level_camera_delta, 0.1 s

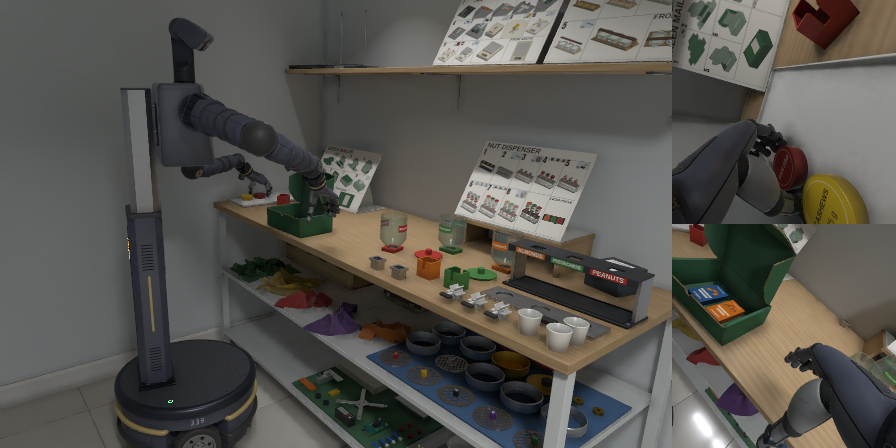R -52 446 1746, -11 99 8, 55 0 83, 96, tips 15 -12 123, 21 106 124, 4 106 126, -12 107 122, -28 103 103. L -379 553 2588, -7 91 42, -99 0 -16, 67, tips 15 -6 124, 21 -87 125, 4 -88 125, -12 -89 122, -27 -89 109. Base. Camera 1354, 1 26 97, 100 -2 0

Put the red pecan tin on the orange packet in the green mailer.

R500500500t500500500i500500500m500500500r500500500l500502499 L500500500500500500497t500496500i500504500m500504500r500504500l499502500 B500500500
